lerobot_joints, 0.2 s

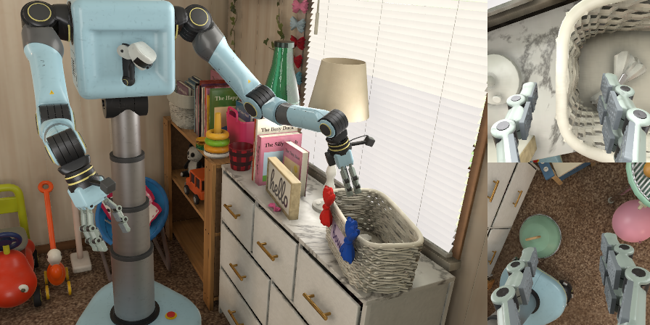R joints 42 -1 60 19 -88 153, 640 -156 197, 22 34 -91, 51 -84 -19, 62. L joints 31 31 62 4 -89 -125, 505 595 163, 1 39 -92, 94 -31 -12, 62. Torso joints 588. Camera 1626 -292 757, -85 39 -36, 40 91 4
{"right_j1.pos": 41.9, "right_j2.pos": -0.7, "right_j3.pos": 59.9, "right_j4.pos": 19.3, "right_j5.pos": -87.7, "right_j6.pos": 153.1, "right_grip.pos": 60, "left_j1.pos": 30.9, "left_j2.pos": 30.6, "left_j3.pos": 61.7, "left_j4.pos": 4.2, "left_j5.pos": -89.3, "left_j6.pos": -124.5, "left_grip.pos": 59, "t1.pos": 587.8}

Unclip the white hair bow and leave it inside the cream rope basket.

{"right_j1.pos": 41.9, "right_j2.pos": -0.7, "right_j3.pos": 60.0, "right_j4.pos": 19.2, "right_j5.pos": -87.7, "right_j6.pos": 153.1, "right_grip.pos": 60, "left_j1.pos": 28.5, "left_j2.pos": 32.7, "left_j3.pos": 72.7, "left_j4.pos": 6.7, "left_j5.pos": -98.5, "left_j6.pos": -123.3, "left_grip.pos": 59, "t1.pos": 587.8}
